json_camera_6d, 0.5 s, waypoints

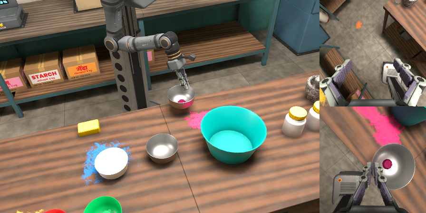R 123 -99 1308, 37 85 38, -49 52 -70, 6. L 355 -727 1425, 48 70 53, -41 71 -58, 106. Camera 913, -8 -74 -67
{"right": {"position": [0.123, -0.099, 1.308], "rotation": [0.793, -0.076, -0.605, -0.486, 0.520, -0.702], "gripper": 0.006}, "left": {"position": [0.355, -0.727, 1.425], "rotation": [0.778, -0.064, -0.625, -0.405, 0.709, -0.577], "gripper": 0.106}}

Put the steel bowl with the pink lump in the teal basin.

{"right": {"position": [0.171, -0.109, 1.190], "rotation": [0.802, -0.089, -0.591, -0.467, 0.524, -0.712], "gripper": 0.000}, "left": {"position": [0.355, -0.727, 1.425], "rotation": [0.778, -0.064, -0.625, -0.406, 0.709, -0.577], "gripper": 0.106}}
